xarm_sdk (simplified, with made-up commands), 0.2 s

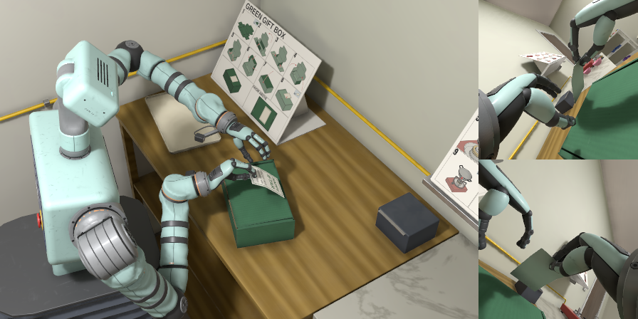R 463 12 173, 89 -12 -43, 43 -6 90, 0, tips 12 34 104, 17 43 105, 3 44 105. L 509 94 144, 34 -54 -76, -41 64 -64, 53, tips 13 -6 105, 17 -72 105, 4 -72 105. Base. Camera 65 -1131 1372, 22 69 -69, 95 -32 -2
right.set_servo_cartesian([463.1, 12.0, 173.1, 115.7, -0.1, 82.3])
right.set_gripper_position(0)
right.move_thumb(12.2, 34.3, 103.9)
right.move_index(17.0, 42.7, 105.2)
right.move_middle(2.8, 43.8, 104.7)
left.set_servo_cartesian([509.2, 93.9, 144.2, -139.9, -0.2, -147.6])
left.set_gripper_position(557)
left.move_thumb(12.6, -6.5, 104.6)
left.move_index(17.4, -72.1, 105.4)
left.move_middle(3.5, -71.6, 104.9)
base.move(0.0, 0.0, 0.0)

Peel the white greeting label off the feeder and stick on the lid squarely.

right.set_servo_cartesian([463.1, 12.1, 173.0, 115.8, 0.0, 82.4])
right.move_thumb(13.1, 42.9, 100.8)
right.move_index(16.6, 35.1, 102.1)
right.move_middle(3.2, 40.8, 103.2)
left.set_servo_cartesian([509.2, 94.1, 144.2, -139.9, -0.1, -147.6])
left.move_thumb(12.1, -6.5, 104.6)
left.move_middle(3.5, -71.8, 104.9)
base.move(-0.1, 0.1, 0.0)
